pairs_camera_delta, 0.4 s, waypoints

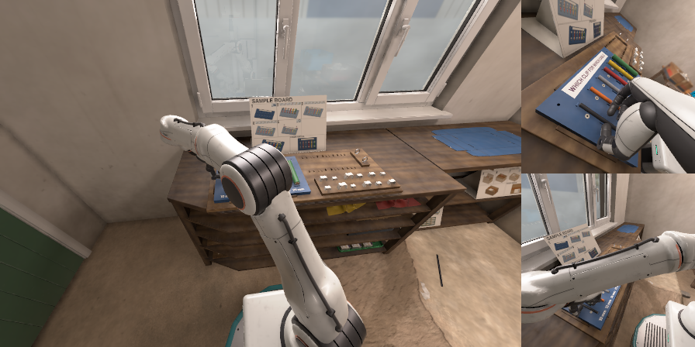R -150 24 770, 1 74 67, 99 -9 9, 9, tips 25 45 155, 25 89 156, 9 62 104, -14 57 92, -31 56 82. Base. Head -7 42. Camera 577, 0 -74 -67

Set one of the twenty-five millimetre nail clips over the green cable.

position x=+29 y=-26 z=-27 rotation rx=+0.3 ry=-3.9 rz=-3.6 grip=-1 thumb thumb_x=+0 thumb_y=+0 thumb_z=+0 index index_x=+0 index_y=+0 index_z=+0 middle middle_x=+0 middle_y=+0 middle_z=+2 ring ring_x=+0 ring_y=+0 ring_z=+2 little little_x=+0 little_y=-1 little_z=+3 | base forward=+0 left=+0 turn_left=+0.0 | head pan=+0.0 tilt=-0.1
